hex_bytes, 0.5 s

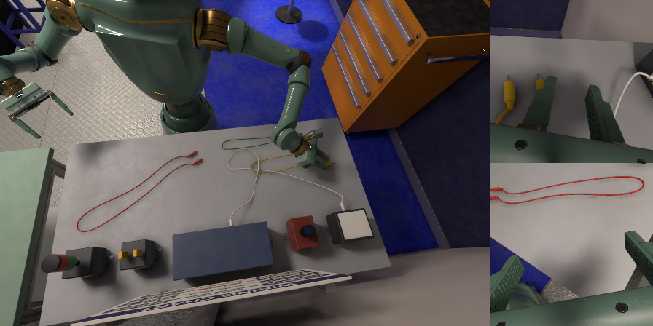R -609 668 415, 63 57 -53, -64 0 -77, 110. L 337 771 333, 84 48 -25, -23 -9 -97, 33. Base. Camera 840, 4 92 39, 100 -4 0

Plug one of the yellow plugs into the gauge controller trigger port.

800800800800800800000715764729B036E773FB38800800800
